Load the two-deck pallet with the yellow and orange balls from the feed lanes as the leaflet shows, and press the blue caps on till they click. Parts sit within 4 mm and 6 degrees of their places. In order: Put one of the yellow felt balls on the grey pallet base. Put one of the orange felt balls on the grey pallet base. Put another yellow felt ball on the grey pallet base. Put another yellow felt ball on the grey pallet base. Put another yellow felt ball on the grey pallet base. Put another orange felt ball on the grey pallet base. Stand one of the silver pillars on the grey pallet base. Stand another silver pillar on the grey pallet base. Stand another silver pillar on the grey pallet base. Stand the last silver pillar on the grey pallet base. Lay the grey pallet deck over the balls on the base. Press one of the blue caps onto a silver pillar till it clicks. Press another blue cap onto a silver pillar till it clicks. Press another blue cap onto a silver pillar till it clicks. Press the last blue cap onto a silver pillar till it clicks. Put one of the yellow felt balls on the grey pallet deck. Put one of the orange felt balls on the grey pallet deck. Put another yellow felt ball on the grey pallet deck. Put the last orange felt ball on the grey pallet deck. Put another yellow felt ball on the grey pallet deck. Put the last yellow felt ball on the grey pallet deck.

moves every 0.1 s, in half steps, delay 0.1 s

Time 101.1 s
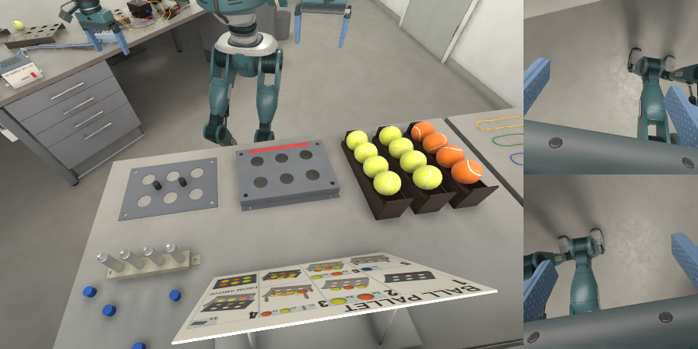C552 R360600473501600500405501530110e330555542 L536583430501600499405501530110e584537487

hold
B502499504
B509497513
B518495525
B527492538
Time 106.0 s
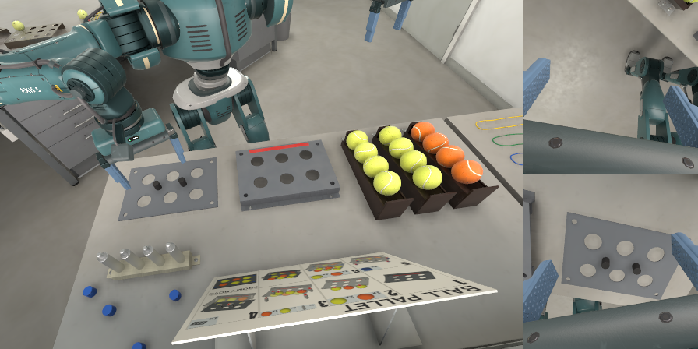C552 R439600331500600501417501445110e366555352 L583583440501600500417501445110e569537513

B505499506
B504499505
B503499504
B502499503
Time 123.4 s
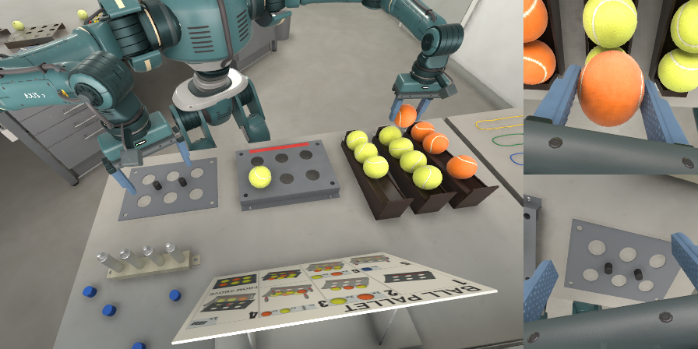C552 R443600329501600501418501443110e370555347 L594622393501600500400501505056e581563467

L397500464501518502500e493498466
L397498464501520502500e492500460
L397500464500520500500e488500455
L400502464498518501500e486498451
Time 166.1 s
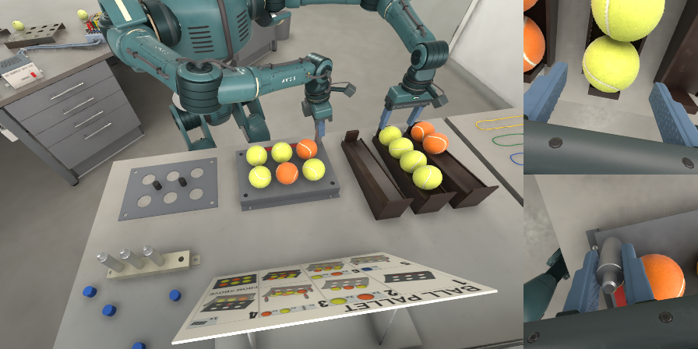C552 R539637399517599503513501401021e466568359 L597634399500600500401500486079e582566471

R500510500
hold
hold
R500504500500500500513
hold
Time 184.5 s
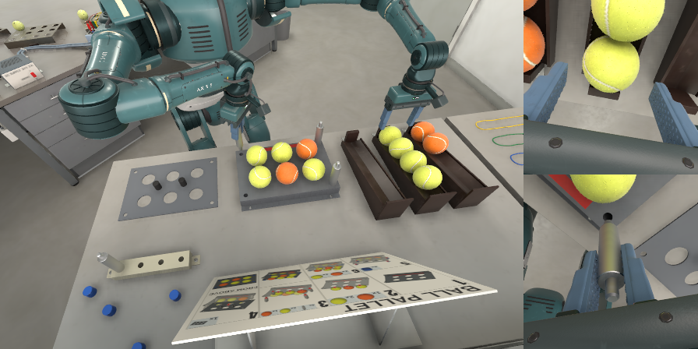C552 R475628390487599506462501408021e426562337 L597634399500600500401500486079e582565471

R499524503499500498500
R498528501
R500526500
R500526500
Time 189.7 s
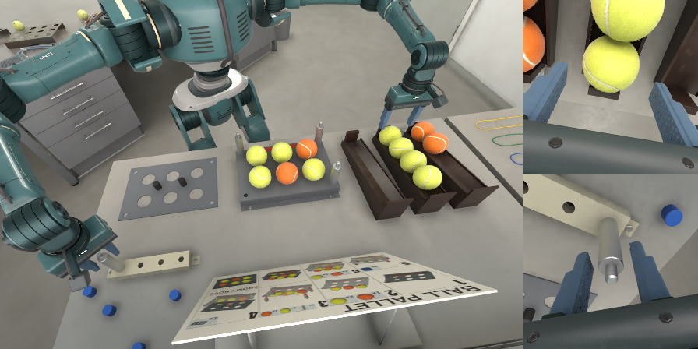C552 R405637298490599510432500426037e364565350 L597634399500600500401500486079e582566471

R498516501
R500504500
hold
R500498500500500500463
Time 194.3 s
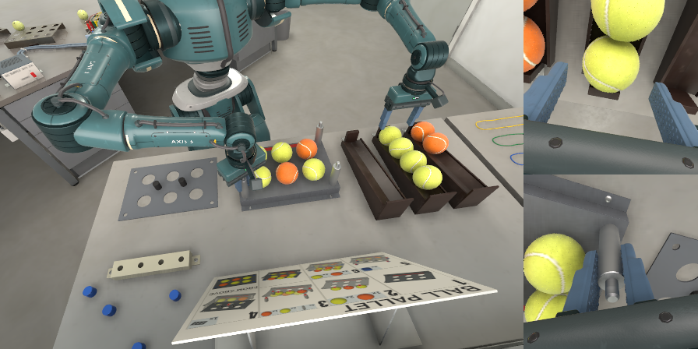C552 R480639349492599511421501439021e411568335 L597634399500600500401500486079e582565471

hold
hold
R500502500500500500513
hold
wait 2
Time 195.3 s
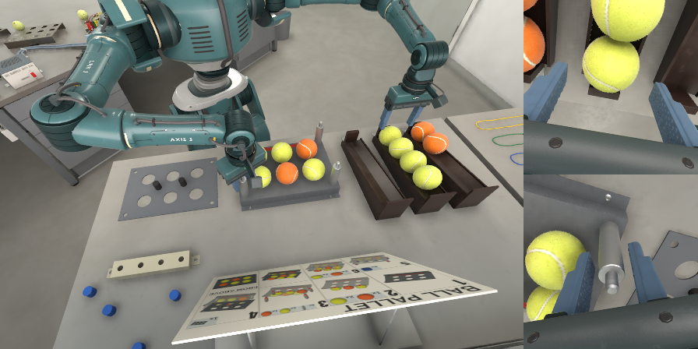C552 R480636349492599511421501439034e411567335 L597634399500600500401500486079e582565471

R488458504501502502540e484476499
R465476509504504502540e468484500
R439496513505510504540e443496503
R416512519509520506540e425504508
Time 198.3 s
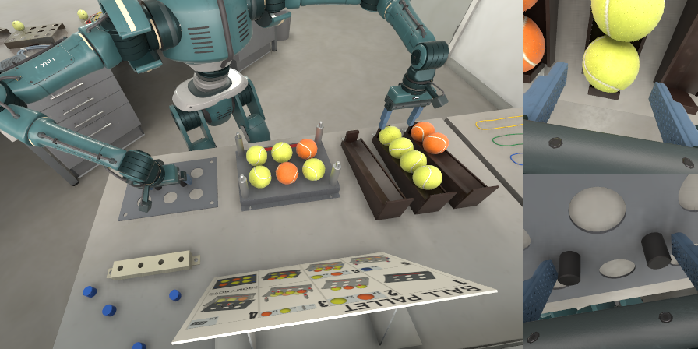C552 R420654364494590543401500487110e358569356 L597634399500600500401500486079e582566471

R500500500502500499460
R500500500502500499460
R500500500499500498490
R500500500499500498490
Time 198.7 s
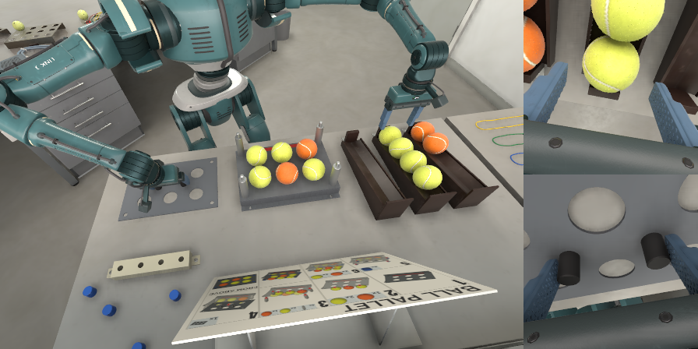C552 R420654364495590543401500487099e358569356 L597634399500600500401500486079e582566471

R500500500500500500490
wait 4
R500486500
R500468500
R503442501
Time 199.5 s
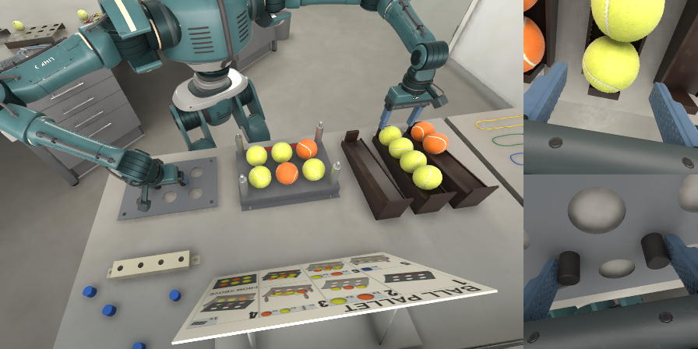C552 R420652364494590543401500487099e357569356 L597634399500600500401500486079e582566471

R506416501
R513402501
R524400503500500500500
R542406505e517486479
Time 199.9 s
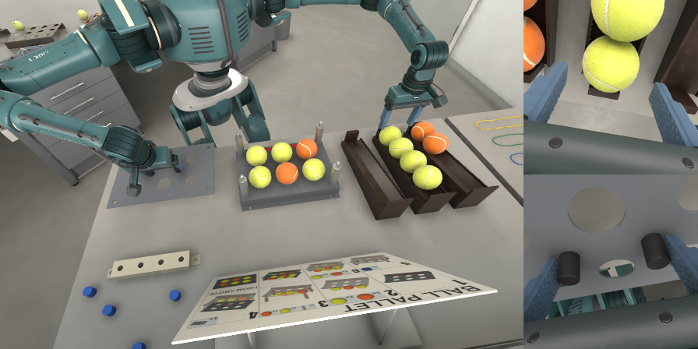C552 R422634364495590543401500487099e354566360 L597634399500600500401500486079e582566471

R558416506e537484462
R578438507e559482445 Le501504502
R593460509
R602478510
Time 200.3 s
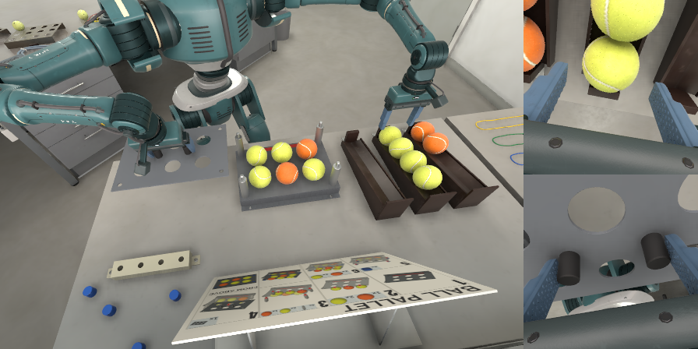C552 R436618365494590543401500487099e362563352 L597634399500600500401500486079e582566471

R606492512
R606500512
R607500511
R606498509e603496473
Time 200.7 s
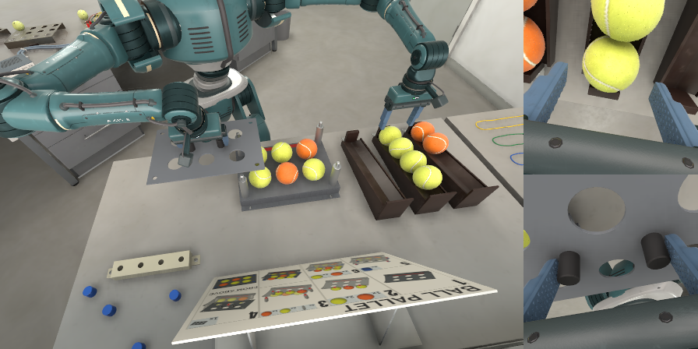C552 R459616368494590543401500487099e384561340 L597634399500600500401500486079e582566471

R607498511e608496481
R606498509e607500489
R608500508e605498498 Le500502500
R606502509e601504506
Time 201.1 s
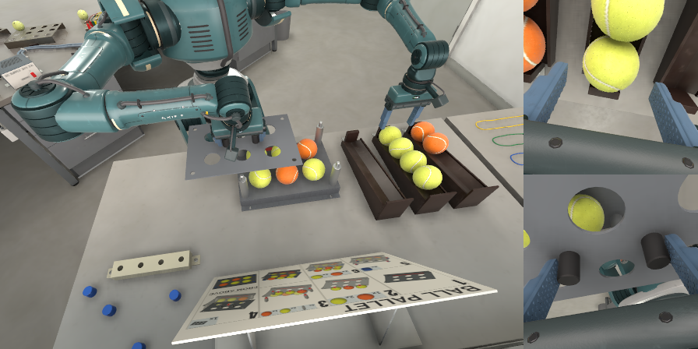C552 R483616371494590544401500487099e409561335 L597634399500600500401500486079e582565471

R603500509e600502514
R591504508
R575508507
R551508504
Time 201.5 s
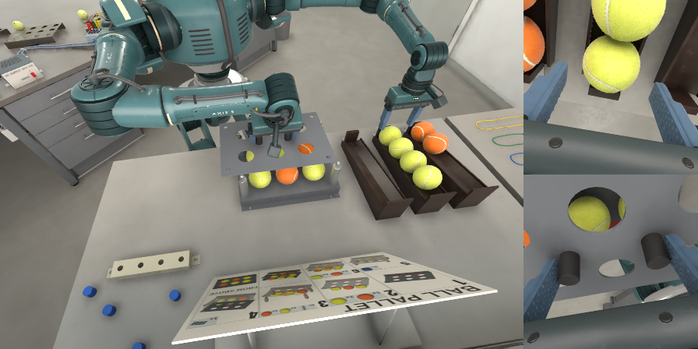C552 R504617374494590544401500487099e430562338 L597634399500600500401500486079e582567472

R527510501
R511506498
R503502498
hold
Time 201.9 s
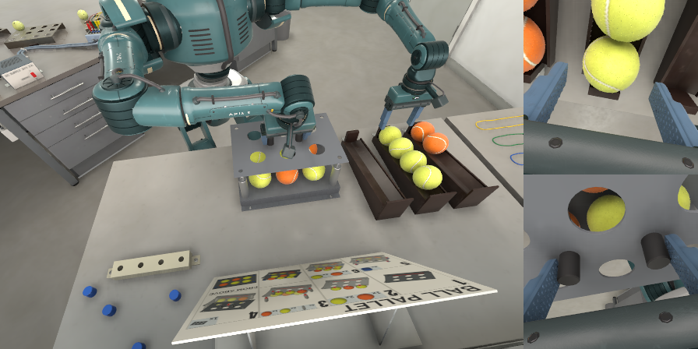C552 R509619374495590544401501487099e437563340 L597634399500600500401500486079e582567472

hold
R500506500
R498514501
R498518501
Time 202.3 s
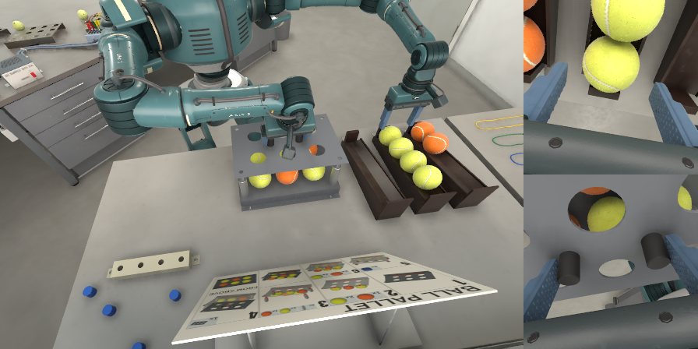C552 R509620374495590544401501487099e438563340 L597634399500600500401500486079e582567472

R500518500
R500518500
R500518500
R500514500
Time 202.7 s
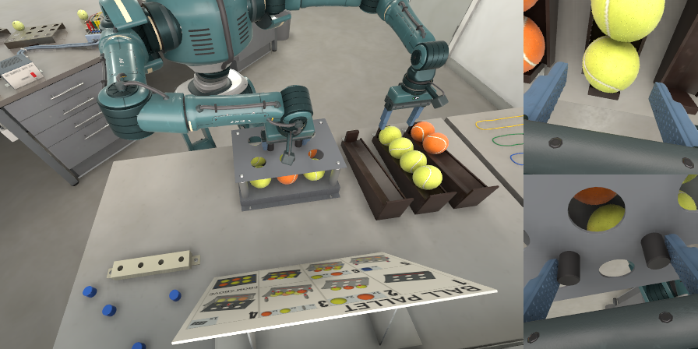C552 R509625374495590544401501487099e438566340 L597634399500600500401500486079e582567472

R500510500
R500506500
hold
hold
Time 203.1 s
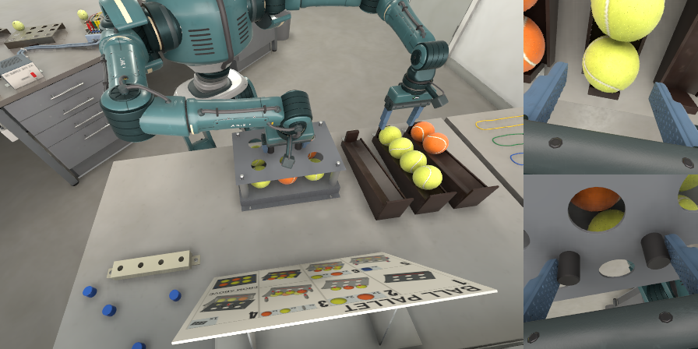C552 R509627374495590544401501487099e438567340 L597634399500600500401500486079e582567472

R500502500500500500511
hold
hold
R500502500
R500494500
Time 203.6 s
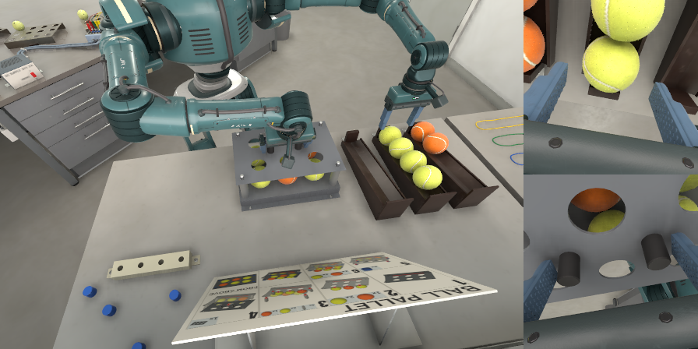C552 R509627374495590544401501487110e438568340 L597634399500600500401500486079e582567472

R500478500
R499466498
R497462495
R484468480500502500460
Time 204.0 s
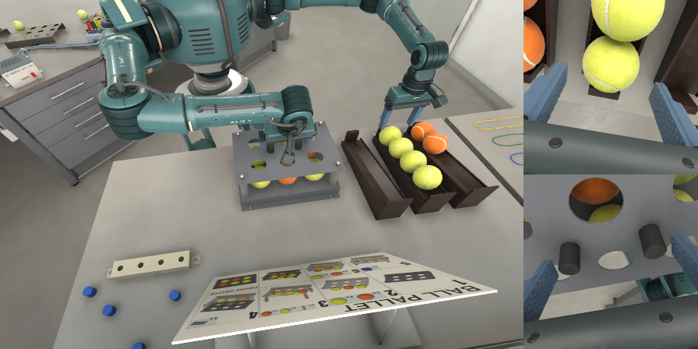C552 R509623374495590544401501487110e438566340 L597634399500600500401500486079e582567472

R464482455497504499460e457482486
R449496433496506498460
R442506419494510499500
R437514415493514500500
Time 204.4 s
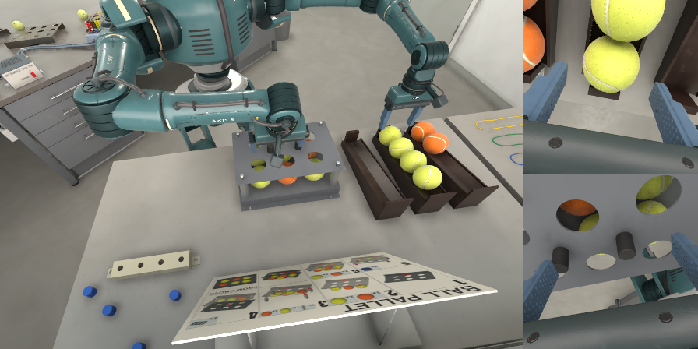C552 R502619365497591542401501490110e429563338 L597634399500600500401500486079e582567472

R434518412491516501460
R434518412491516501460e433498495
R435518413491516501460e440496498
R435518413491516501464e442500501
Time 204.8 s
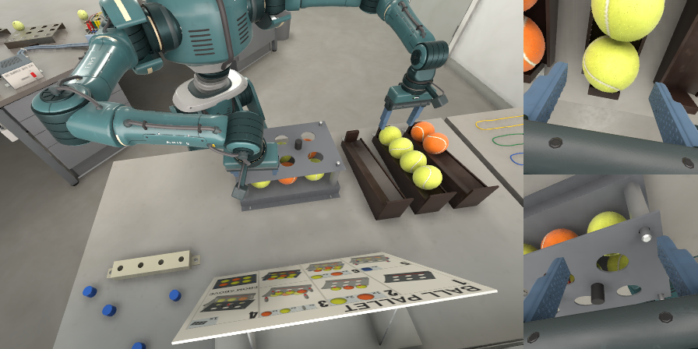C552 R488622345501593537400501501080e413563335 L597634399500600500401500486079e582567472

R435520413489516502500e451500502
R434518412489516502500
R434514412491514501500
R434516412491514501500
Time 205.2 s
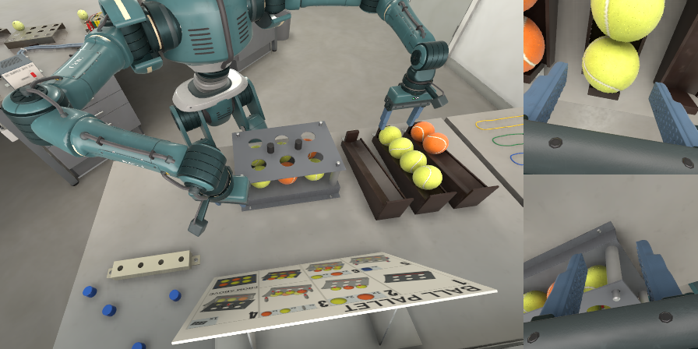C552 R474626326505595530401501514044e401563336 L597634399500600500401500486079e582567472

R435518413489516502500
R434518412489516502500
R435518413491516501500e487502502
R435524413491516504500e497500499
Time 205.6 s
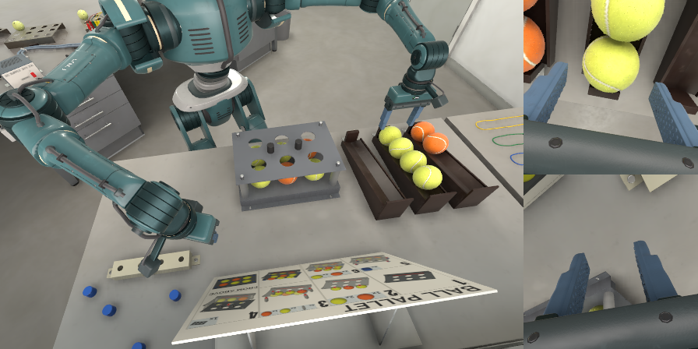C552 R459630306507597523403501525044e394565337 L597634399500600500401500486079e582567472

R437532415491516504500
R446540428492512503500
R460552445494508502500
R476552465496506501500
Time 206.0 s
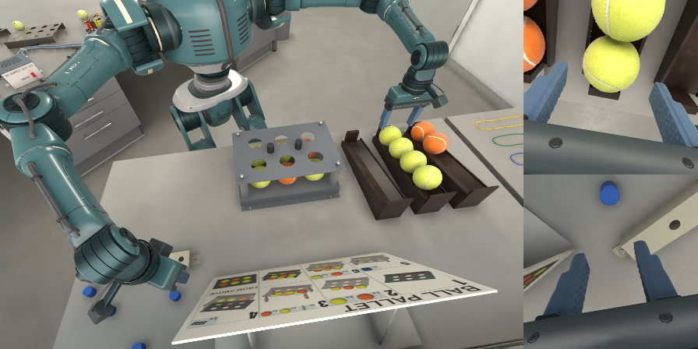C552 R445637288507598516407501536044e395568337 L597634399500600500401500486079e582567472

R490538485
R497522495498500501500
hold
hold
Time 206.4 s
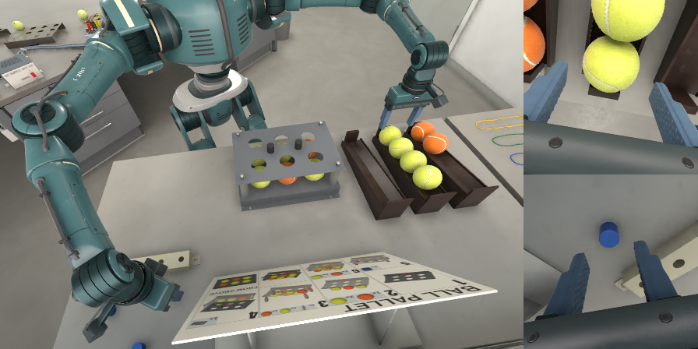C552 R442646284507599514408501538044e398572337 L597634399500600500401500486079e582567472

hold
R501510502e506496501 Le502490499
R503522501
R502536499
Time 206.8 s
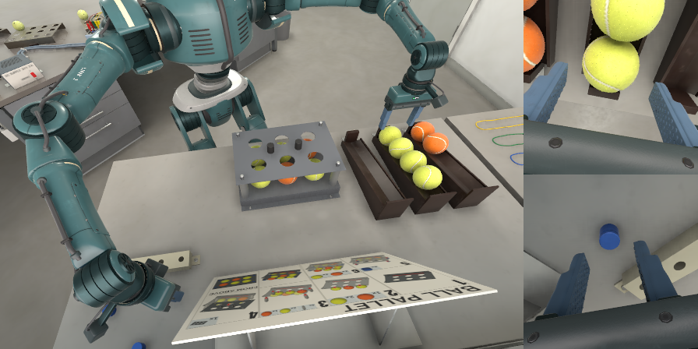C552 R442647284506599514408501538044e398572337 L597634399500600500401500486079e582567472

R500544500
R500534500
R500522500
hold
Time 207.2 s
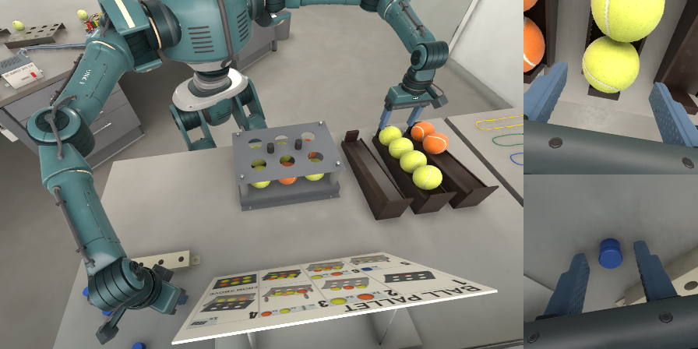C552 R442655284506599514408500538044e402576337 L597634399500600500401500486079e582566471

R500504500
R500500500500500500460
R500500500500500500460
R500500500500500500461
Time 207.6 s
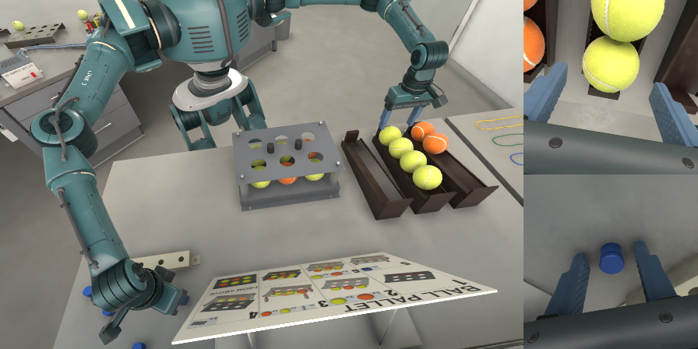C552 R442656284506599514408501538039e402577337 L597634399500600500401500486079e582566471

hold
hold
hold
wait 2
R500486500
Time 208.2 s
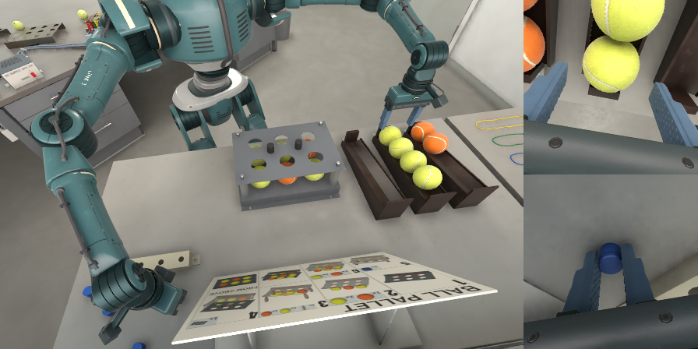C552 R442656284507599514408501538021e402577337 L597634399500600500401500486079e582566471

R500468500
R501440502
R503416505
R508400509
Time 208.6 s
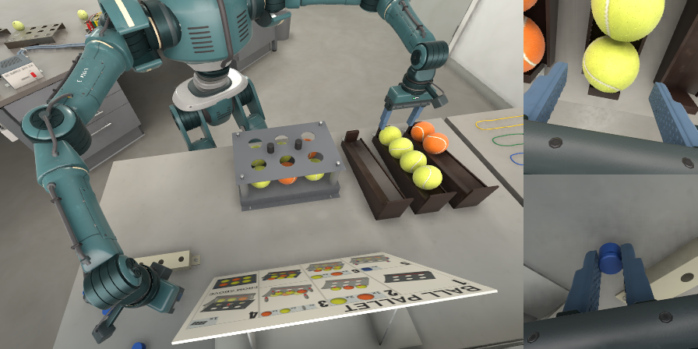C552 R442649284507599514408501538021e399573337 L597634399500600500401500486079e582566471

R514398517e477448501
R525402529
R534410542
R547430558
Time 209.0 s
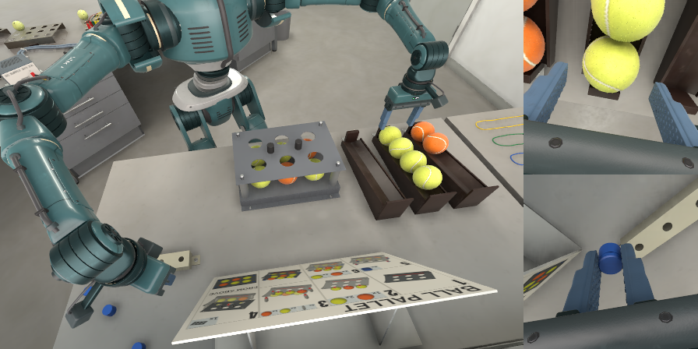C552 R446627288507599514408501538021e393562337 L597634399500600500401500486079e582566471

R558452570
R565476577e503486501
R570492580e513488498
R572500584e519494496
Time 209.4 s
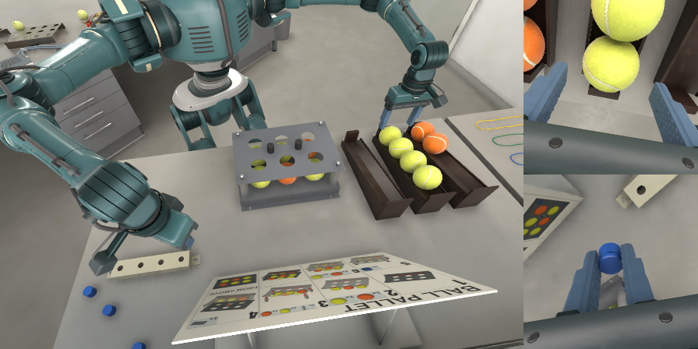C552 R457615302506599514408500538021e392558338 L597634399500600500401500486079e582566471

R570502583e524496496
R572500584e537494494
R571500582e544494494
R571500582e545492495
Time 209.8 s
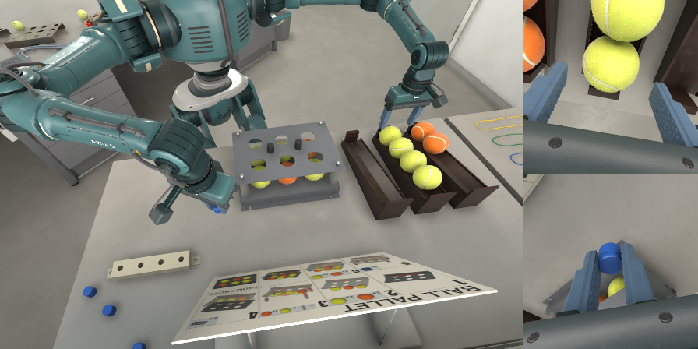C552 R473615321506599514407500538021e398556337 L597634399500600500401500486079e582566471

R570500583
R570500583
R572500584
R570500580
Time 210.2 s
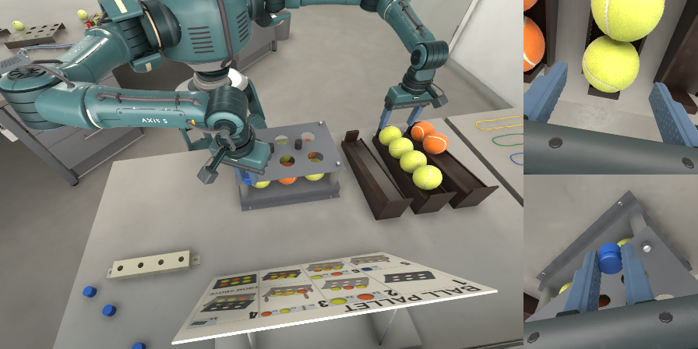C552 R489615340506599515407500538021e410555336 L597634399500600500401500486079e582566471

R570500583e572490509
R570500583
R570498583
R570498580
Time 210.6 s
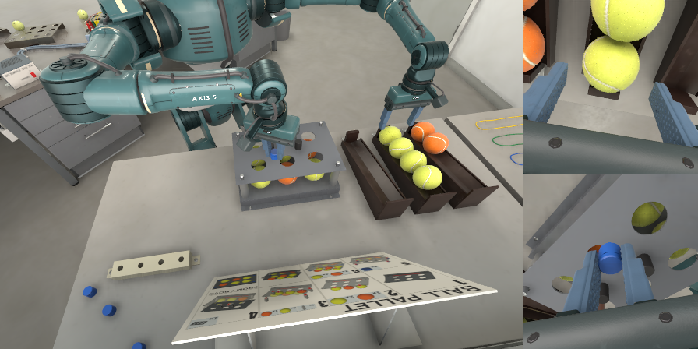C552 R504615358506599515407500538021e427554338 L597634399500600500401500486079e582566471

R571500582
R568500582e580498535
R568500582e580494542
R570502580e580496549
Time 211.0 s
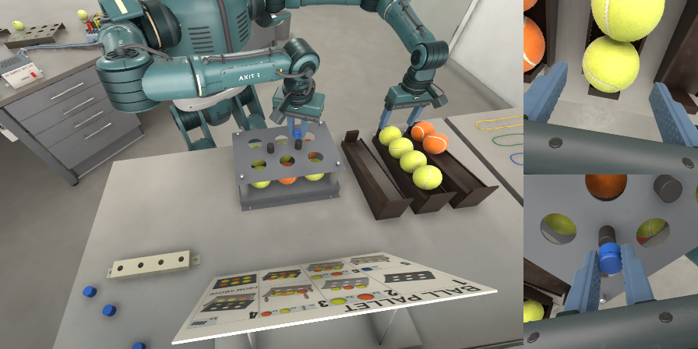C552 R520615377506599515407499538021e445554344 L597634399500600500401500486079e582566471

R568508582
R562514572
R549520556
R529522536
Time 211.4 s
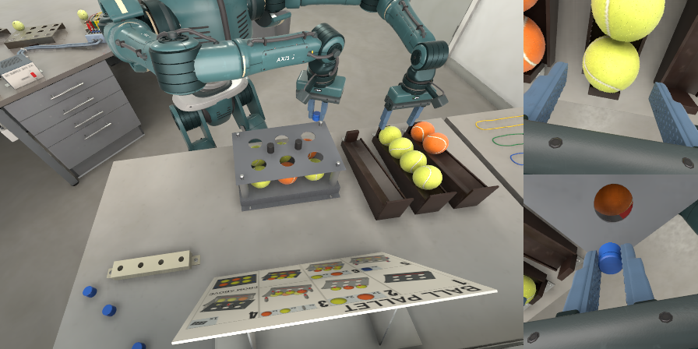C552 R534616394505599515407499538021e462555356 L597634399500600500401500486079e582566471

R513520515
R505512504
hold
R500500500
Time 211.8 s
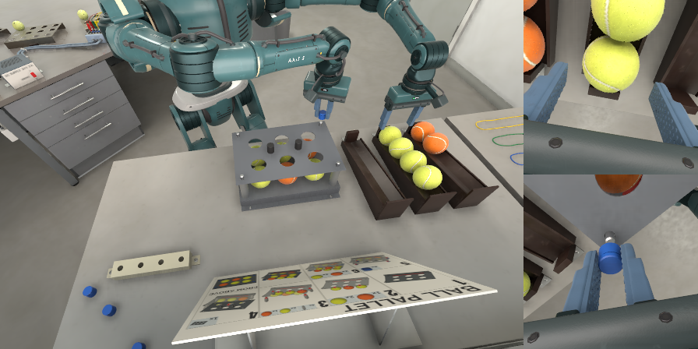C552 R539620399506599516408499538021e467557360 L597634399500600500401500486079e582566471

hold
R499502498
R499512498
R497522499498500501500
R497526499
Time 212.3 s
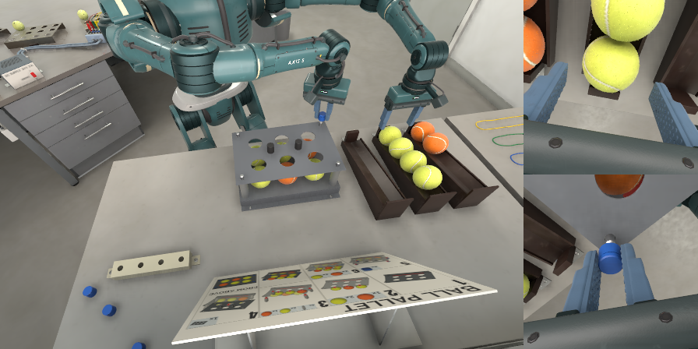C552 R538622399506599515407499538021e467558360 L597634399500600500401500486079e582566471

R500526500
R500528500
R500526500
R500524500
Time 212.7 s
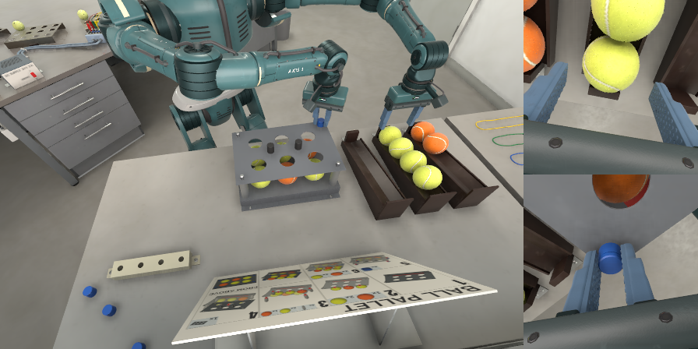C552 R538628399506599515408499538021e467561360 L597634399500600500401500486079e582566471

R500530500e502510503
R500532500e502508503
R499532498498500501500
hold
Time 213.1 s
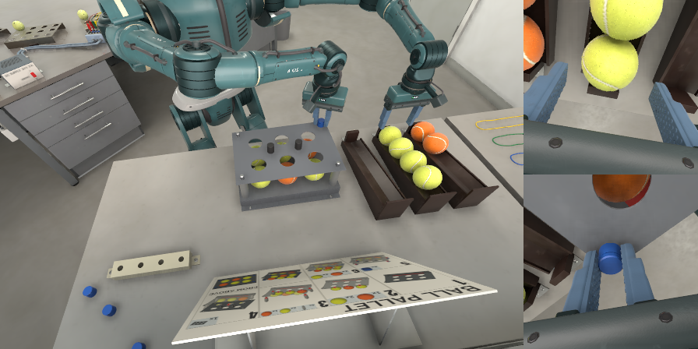C552 R538628399507599515408500538021e467561360 L597634399500600500401500486079e582566471

hold
R499520498
R499510498
R499504498
R500500500
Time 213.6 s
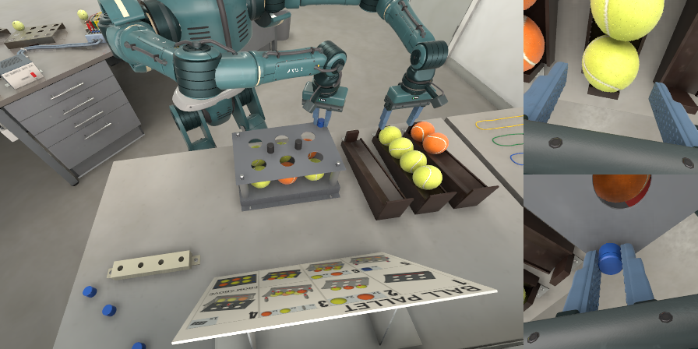C552 R538628399506599515408500538021e467561360 L597634399500600500401500486079e582566472

R500496500
hold
hold
R497494499500500500513
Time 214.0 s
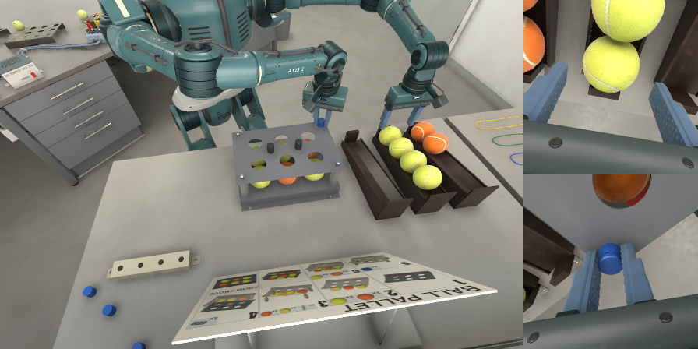C552 R538628399506599515408500538021e467561360 L597634399500600500401500486079e582566472

hold
R500498500
hold
R500500500
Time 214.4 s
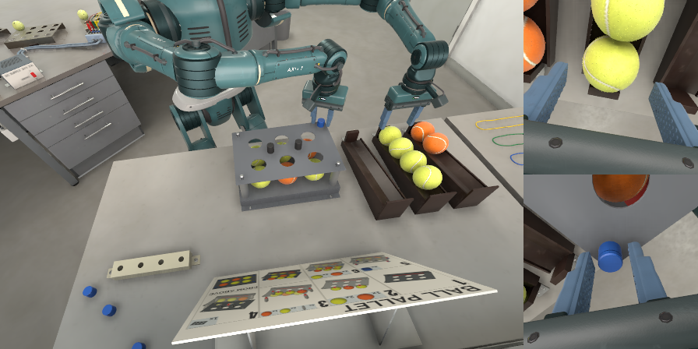C552 R538627399506599515408500538034e467560360 L597634399500600500401500486079e582566472

R500488500
R499474498
R492468491
R482470478498500501510
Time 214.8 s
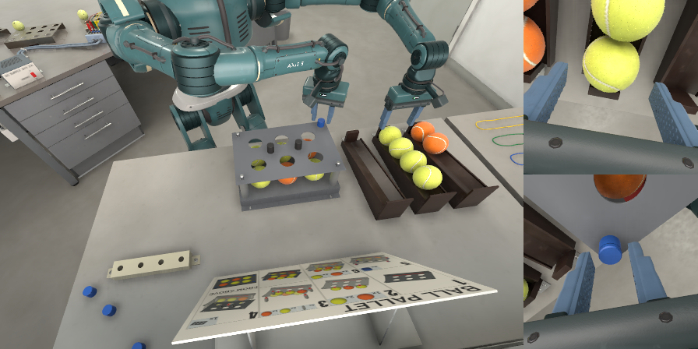C552 R538623399506599515408500538034e467559360 L597634399500600500401500486079e582566472

R464476455498498501500
R447484434498496501500e443484452
R434492419497494502500e433486449
R432498416495492503500e432488454
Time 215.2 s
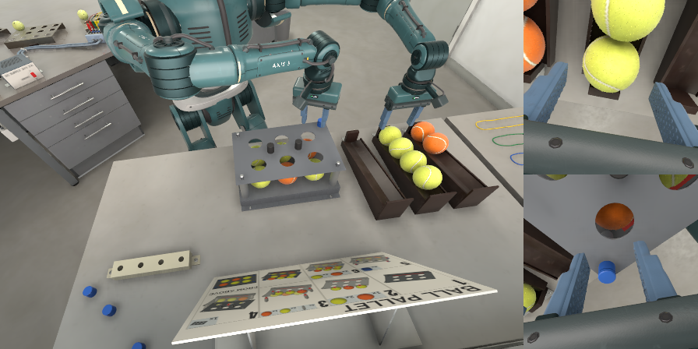C552 R529618387506599513407500536044e458555353 L597634399500600500401500486079e582566472

R432502416492492503500
R432502416492492503500
R430500412492490503500
R430500412492490503500
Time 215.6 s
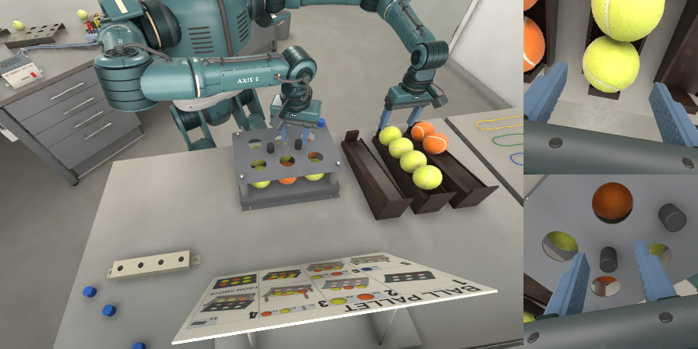C552 R514619368504600508405501530044e442553343 L597634399500600500401500486079e582566472

R433502413491490504500e429492478
R434502414491490504500e431488484
R431500414492492503500
R431500414492492503500
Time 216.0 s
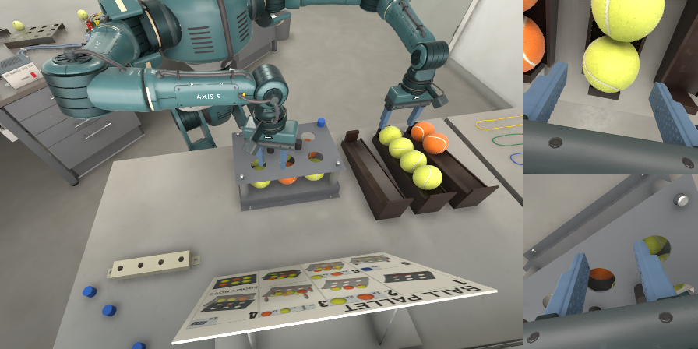C552 R499619349501600501403501522044e426552338 L597634399500600500401500486079e582566472

R433500413492490503500
R433502413492490503500
R433502413491490501500e437498500
R431500414491492501500e439496503
